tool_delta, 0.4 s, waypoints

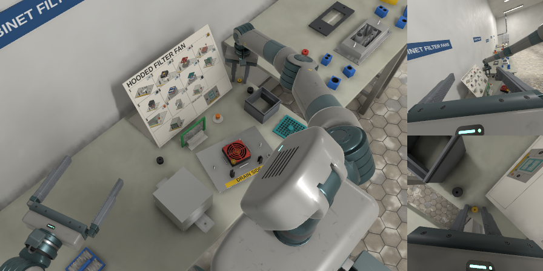R 146 1259 1068, 0 100 0, -98 0 21, 40. L -266 794 390, 38 7 92, 92 9 -39, 128. Camera 1273, -1 85 53, 100 1 0

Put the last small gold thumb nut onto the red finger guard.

R500500500500500500460 L500500500
